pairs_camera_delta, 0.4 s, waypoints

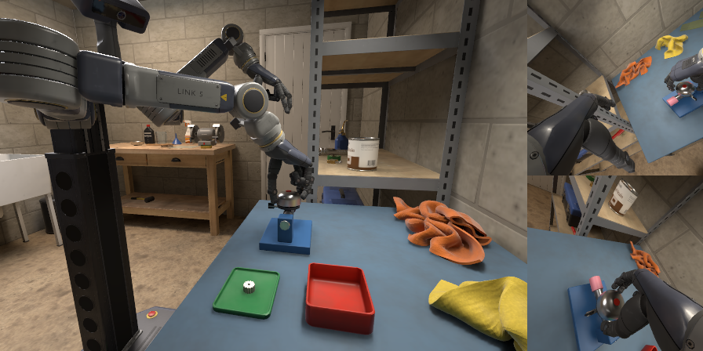R 58 46 589, 0 98 21, 86 -11 50, 62, tips 15 8 125, 24 86 126, 6 85 125, -10 41 66, -21 39 59. L 14 -203 773, 1 98 21, -98 -3 19, 96, tips 15 12 123, 23 -106 124, 6 -106 125, -10 -40 66, -21 -39 60. Base. Camera 279, -1 -98 -21

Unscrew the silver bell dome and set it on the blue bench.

R: position x=+0 y=+0 z=+1 rotation rx=+0.3 ry=+33.9 rz=+6.9 grip=-1 thumb thumb_x=+0 thumb_y=+0 thumb_z=+0 index index_x=-1 index_y=+0 index_z=+0 middle middle_x=+0 middle_y=+0 middle_z=+0 ring ring_x=+0 ring_y=+0 ring_z=-1 little little_x=+1 little_y=+0 little_z=+0 | L: position x=+0 y=+1 z=+0 rotation rx=+0.1 ry=+0.0 rz=+0.0 thumb thumb_x=+0 thumb_y=+0 thumb_z=+0 index index_x=+0 index_y=+0 index_z=+0 middle middle_x=+0 middle_y=+0 middle_z=+0 ring ring_x=+1 ring_y=+0 ring_z=+0 little little_x=+0 little_y=+0 little_z=+0 | base forward=+0 left=+0 turn_left=+0.0
